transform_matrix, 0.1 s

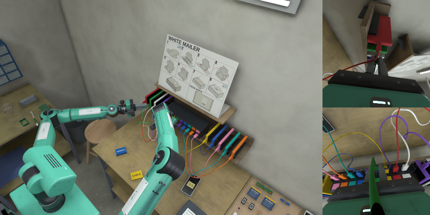R 756 24 272, 47 0 -88, -1 100 0, 15. L 760 261 270, 82 -57 0, 0 0 100, 11. Base. Camera 72 -541 1256, 52 50 -69, 69 -73 -1
right matrix: -0.884 -0.008 0.467 0.756 -0.008 1.000 0.002 0.024 -0.467 -0.002 -0.884 0.272; gripper: 0.015
left matrix: 0.568 -0.005 0.823 0.760 0.823 -0.003 -0.568 0.261 0.005 1.000 0.002 0.270; gripper: 0.011
base: 0.000 0.000 0.000

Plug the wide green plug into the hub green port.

right matrix: -0.884 -0.008 0.467 0.757 -0.007 1.000 0.004 0.025 -0.467 0.001 -0.884 0.270; gripper: 0.000
left matrix: 0.568 -0.004 0.823 0.760 0.823 -0.004 -0.568 0.262 0.005 1.000 0.002 0.270; gripper: 0.000
